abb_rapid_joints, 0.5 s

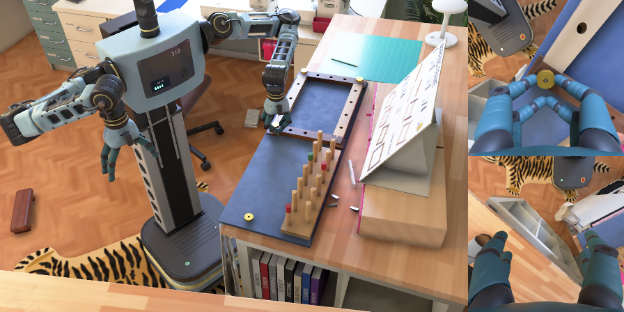R joints 115 69 -86 110 109 -111 -45, 401 -301 1218, 0 0 -100, 0 100 0, 112, tips 19 -66 131, 19 66 131, -19 66 131, -19 -66 131. L joints 40 75 -54 133 -107 88 117, 344 264 968, -1 0 -100, 45 89 -1, 21, tips 19 18 130, 19 -19 131, -19 -6 127, -19 6 127. Torso joints 767. Base. Camera 1314 -574 2049, -61 40 -69, 62 78 -9
T_ROB_R: MoveAbsJ [114.6,68.7,-86.4,110.4,108.6,-111.5,-44.5], vmax, fine, tool0;
T_ROB_R: g_MoveTo 111.7;
T_ROB_R: Set_thumb [18.6,-65.9,131.1];
T_ROB_R: Set_index [18.6,65.8,131.2];
T_ROB_R: Set_middle [-18.6,65.7,131.2];
T_ROB_R: Set_ring [-18.6,-65.7,131.2];
T_ROB_L: MoveAbsJ [40.5,75.3,-54.3,132.9,-106.6,88.2,117.1], vmax, fine, tool0;
T_ROB_L: g_MoveTo 21.3;
T_ROB_L: Set_thumb [19.0,18.2,130.3];
T_ROB_L: Set_index [18.6,-19.4,131.0];
T_ROB_L: Set_middle [-18.6,-6.1,126.7];
T_ROB_L: Set_ring [-18.6,5.9,126.8];
Set_torso [767.2];
Set_base [0.0,0.0,0.0];

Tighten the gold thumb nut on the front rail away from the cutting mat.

T_ROB_R: MoveAbsJ [114.7,68.7,-86.3,110.4,108.6,-111.5,-44.5], vmax, fine, tool0;
T_ROB_R: Set_thumb [18.6,-65.8,131.2];
T_ROB_R: Set_index [18.6,65.7,131.2];
T_ROB_L: MoveAbsJ [44.5,76.9,-60.2,137.8,-107.3,87.4,45.3], vmax, fine, tool0;
T_ROB_L: g_MoveTo 6.5;
T_ROB_L: Set_thumb [18.5,10.3,128.4];
T_ROB_L: Set_index [18.6,-5.6,126.2];
T_ROB_L: Set_middle [-18.6,-8.1,127.3];
T_ROB_L: Set_ring [-18.6,6.8,126.4];
Set_base [-0.1,0.0,0.0];
